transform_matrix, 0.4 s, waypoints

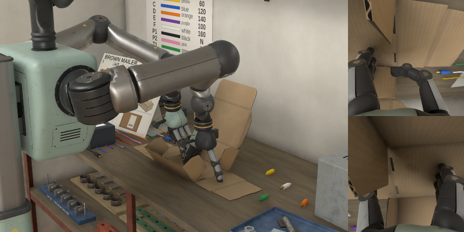R 545 -74 867, 5 1 -100, 0 100 1, 126, tips 0 -76 145, 23 75 146, 0 74 146, -23 74 147. L 585 138 884, 15 8 -99, 1 100 8, 39, tips 0 -18 115, 23 -75 146, 0 -75 146, -23 -78 144. Base. Camera -546 -1417 1591, 56 77 -30, 81 -59 -1
right matrix: -0.999 -0.002 0.051 0.545 -0.002 1.000 0.009 -0.074 -0.051 0.009 -0.999 0.867; gripper: 0.126; thumb: 0.000 -0.076 0.145; index: 0.023 0.075 0.146; middle: 0.000 0.074 0.146; ring: -0.023 0.074 0.147
left matrix: -0.988 0.010 0.153 0.585 0.022 0.997 0.076 0.138 -0.152 0.079 -0.985 0.884; gripper: 0.039; thumb: 0.000 -0.018 0.115; index: 0.023 -0.075 0.146; middle: 0.000 -0.075 0.146; ring: -0.023 -0.078 0.144
base: 0.000 0.000 0.000

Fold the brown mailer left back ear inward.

right matrix: -0.998 0.000 0.055 0.544 0.000 1.000 -0.002 -0.076 -0.055 -0.002 -0.998 0.854; gripper: 0.118; thumb: 0.000 -0.063 0.149; index: 0.023 0.058 0.152; middle: 0.000 0.072 0.147
left matrix: -0.972 0.004 0.234 0.578 0.022 0.997 0.074 0.181 -0.233 0.077 -0.969 0.885; gripper: 0.082; thumb: 0.000 0.036 0.145; index: 0.023 -0.063 0.147; middle: 0.000 -0.063 0.147; ring: -0.023 -0.062 0.147
